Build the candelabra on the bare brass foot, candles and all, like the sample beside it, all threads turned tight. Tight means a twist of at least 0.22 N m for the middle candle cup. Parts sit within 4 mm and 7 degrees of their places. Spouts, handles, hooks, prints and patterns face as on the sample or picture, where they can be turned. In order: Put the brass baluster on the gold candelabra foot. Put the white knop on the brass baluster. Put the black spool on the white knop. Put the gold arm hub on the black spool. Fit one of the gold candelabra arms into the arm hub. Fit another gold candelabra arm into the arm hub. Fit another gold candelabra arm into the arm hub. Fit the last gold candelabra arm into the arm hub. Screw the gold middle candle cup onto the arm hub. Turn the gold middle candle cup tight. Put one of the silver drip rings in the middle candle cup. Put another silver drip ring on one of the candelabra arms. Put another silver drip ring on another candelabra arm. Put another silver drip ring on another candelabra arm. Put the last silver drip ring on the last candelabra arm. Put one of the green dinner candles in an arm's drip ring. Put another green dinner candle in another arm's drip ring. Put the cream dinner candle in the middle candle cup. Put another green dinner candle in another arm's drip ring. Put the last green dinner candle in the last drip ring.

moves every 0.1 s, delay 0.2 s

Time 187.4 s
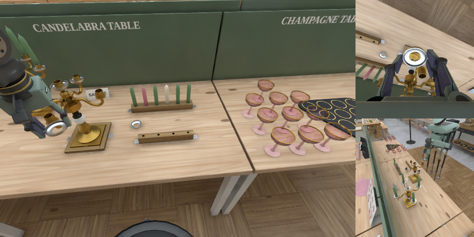C545 R409583328492598516411501454056e407553232

R476504521
R486512512
R494511504
hold
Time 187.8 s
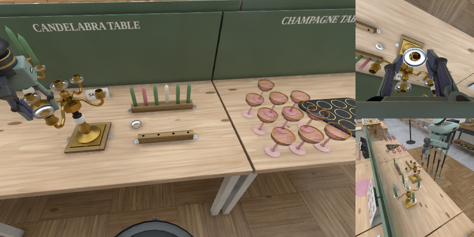C545 R398579339492598516411500454056e407550244

hold
R500501500
hold
hold
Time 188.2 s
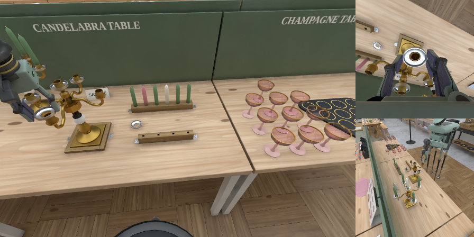C545 R398581339491598517411500454056e407551244

hold
R500501500
hold
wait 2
R499500501
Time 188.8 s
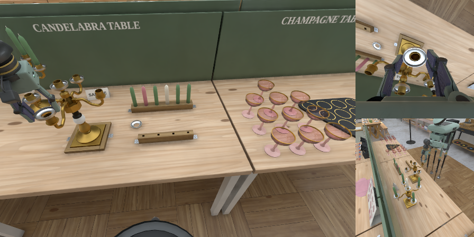C545 R398582339491598517411500454056e407552244

R498502503501500500500
R497503504
R497504504
R497504503
R498505502501500500500
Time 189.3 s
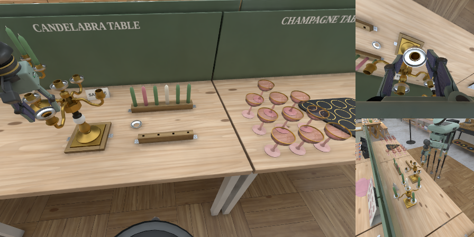C545 R397582340491598517411500454056e407552244

R499505501
R500505500
R500505500
R500506500
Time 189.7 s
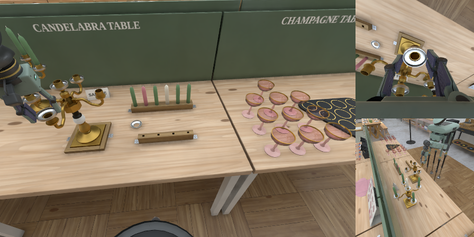C545 R396585341492598518411501454056e406553245

R500506500
R500506500
R500506501
R500506501
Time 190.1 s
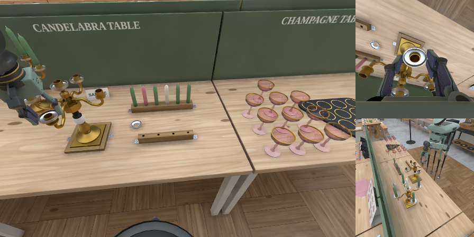C545 R396587341491598518411501454056e406555244

R500506501
R500506500
R500504500
R500502500
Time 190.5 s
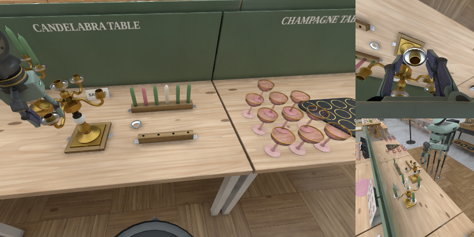C545 R396590342491598518411501454056e406556244

hold
hold
R500501500500500500520
hold
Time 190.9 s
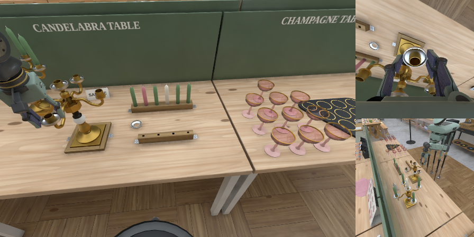C545 R396590341491598518411501454056e405556244

hold
hold
hold
hold
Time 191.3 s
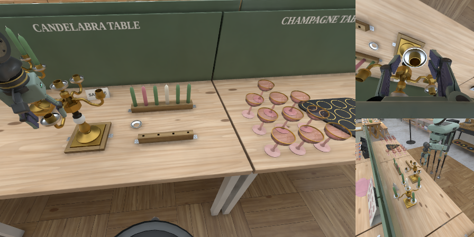C545 R396591341491598518411501454072e405556244

R501495500
R501486499
R507478501500498500500
R518474506500496500500
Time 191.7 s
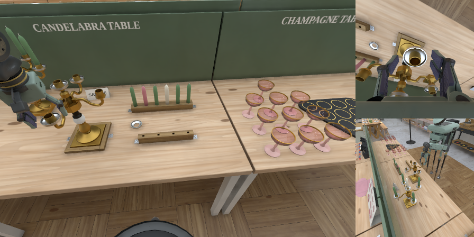C545 R396589341491598518411501454076e406556244

R532481513499493500500
R547494520499490500500
R552511525499489500500
R550524526500490500500
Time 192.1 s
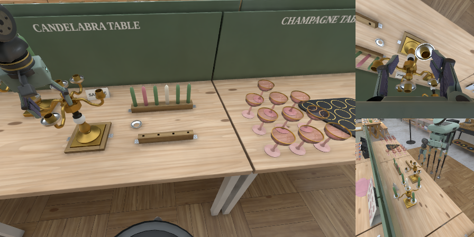C545 R406580345490598517415501447076e407550248

R546533527500491500500
R541539529500492500500
R536542532500493499500
R532545534500494499500
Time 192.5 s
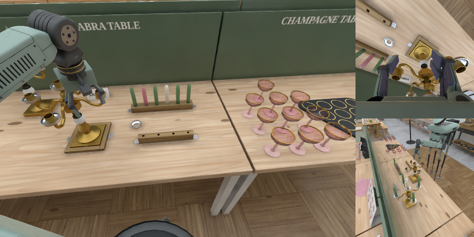C545 R426591356487598515424499435076e410548260

R528546536500494499500
R523546537500495500500
R520547538501495500500
R517549538501495500500
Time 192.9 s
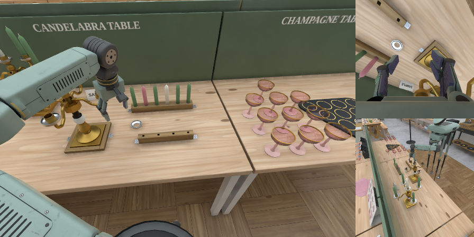C545 R439610370486598512430499428076e413554277

R513550535501496500500
R509550531501497500500
R505544524501498500500
R500532514
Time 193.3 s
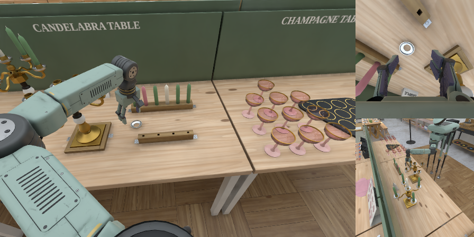C545 R446630385486598511435499424076e419564293

R498518506
R498507502
hold
hold
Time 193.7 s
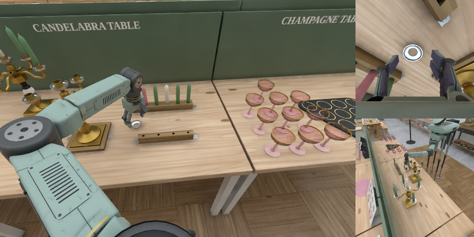C545 R447642391485598512436500423076e423571300

R500500500
R500505502
R500513505
R499519506
R498521505
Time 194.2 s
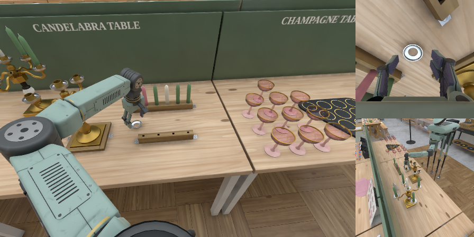C545 R447643391485598512436500423076e423572300

R498515503
R499508501
hold
hold
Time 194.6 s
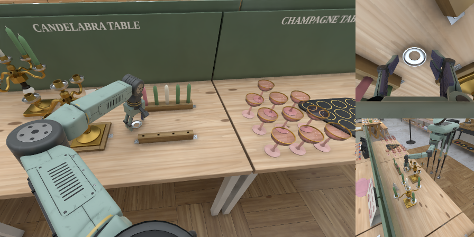C545 R446650393485598512436500423076e424576302

hold
hold
hold
R500499500
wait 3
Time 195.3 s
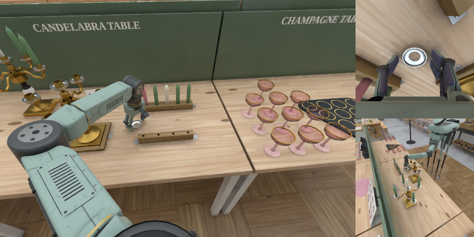C545 R446651393485598512436500423076e424576302

R500500500500499500476
hold
R500500500500500500500
hold
hold
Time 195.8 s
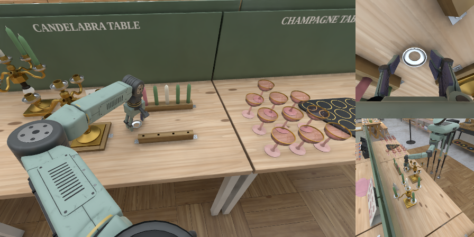C545 R446651393485598512437500423068e424576302

hold
hold
hold
R500495500
R500487500
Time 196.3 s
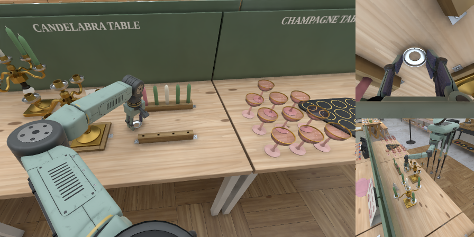C545 R446651393485598512436500423056e424576302

R500472500
R499458500
R499447499
R499443499500501500500
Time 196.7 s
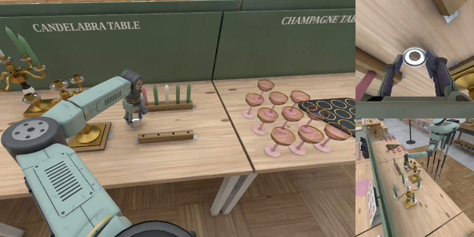C545 R446643393485598512436500423056e424573301

R498441499
R497439498500501500500
R496439497499502500500
R495441496499503500500
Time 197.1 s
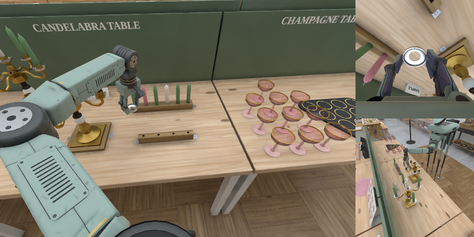C545 R445619392486598513435500424056e424562299

R493441493500504500500
R489443490500505500500
R482447483500508500500
R475454476500512500500
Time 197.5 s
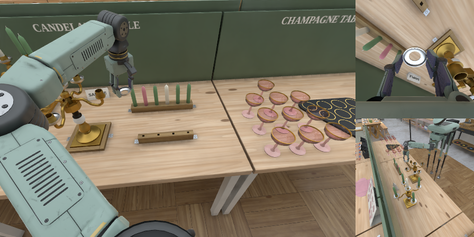C545 R443594390486598513432500427056e426550297

R469470470500515500500
R467488469500516500500
R472504475499515500500
R482513484499512500500
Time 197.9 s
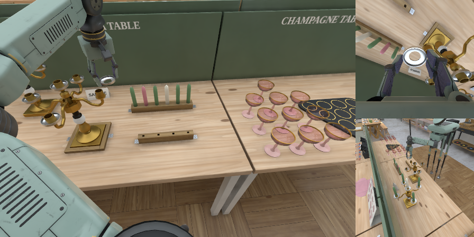C545 R432577380489598516420501440056e423543287

R492513493499507500500
R498507498500503500500
hold
hold
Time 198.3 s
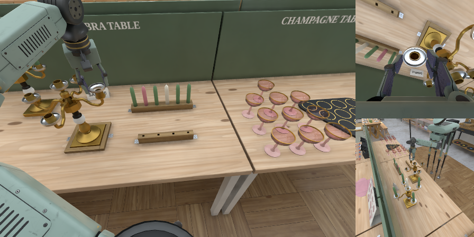C545 R425581374491598517412500453056e416546278

R500500501
R500501502
R499502504499500501500
R498503505499500502500
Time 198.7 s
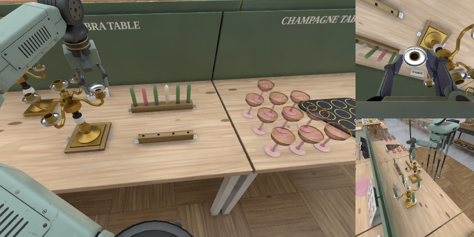C545 R425581374492598517412500453056e416546278

R498503504
R499503503500500501500
R499504502500500501500
R500505502
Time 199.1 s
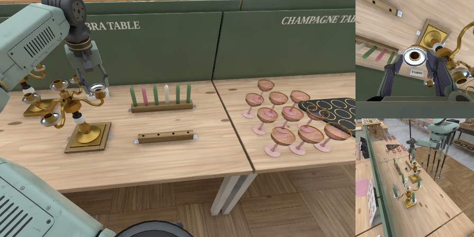C545 R425583375490598516412498453056e417546280

R500505501
R500505500
R500506499
R500506499
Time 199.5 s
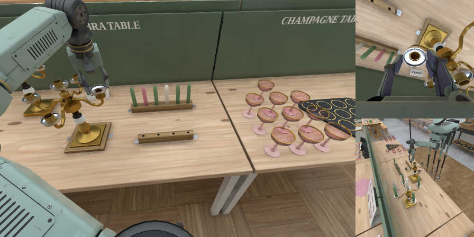C545 R425585376489598516412498453056e417547280

R500505500
R499505500
R499505500
R499505500
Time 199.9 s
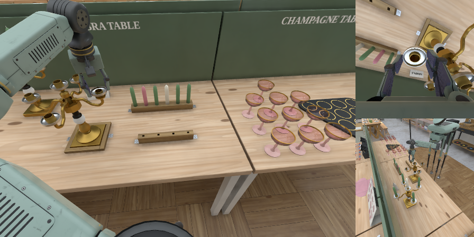C545 R425587376489598516412498453056e416548280

R500505500
R500505500
R500505500
hold
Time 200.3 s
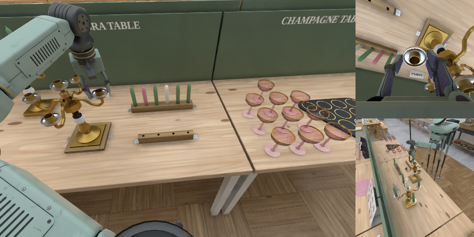C545 R424589376489598516412498453056e416549280

hold
hold
R499500500500500500519
hold
hold
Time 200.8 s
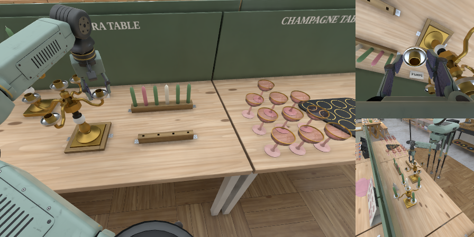C545 R424590376489598516412498453056e415550279

hold
hold
hold
R501496500
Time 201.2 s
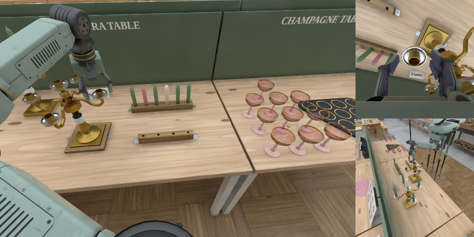C545 R424590376489598516412498453075e415550279

R501488499
R504479503502501501500
R510473511505504502500
R518478524509506504500
